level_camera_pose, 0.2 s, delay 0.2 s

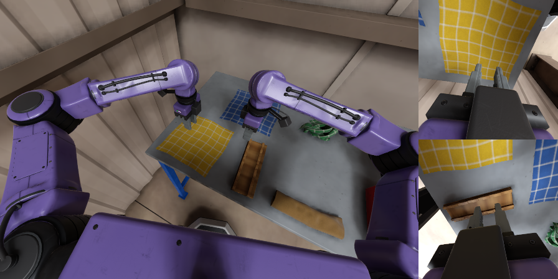R 150 456 335, 0 100 0, 48 0 87, 28. L -75 456 386, 0 100 0, -49 -1 -87, 28. Base. Head 9 56. Camera 600, 0 83 56, 100 0 0
R538614334500600500548500587028 L481614347500600500451499413028 B500500500 E500500

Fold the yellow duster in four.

R529623348500600500550500586028 L481624365500600500450500414028 E500499
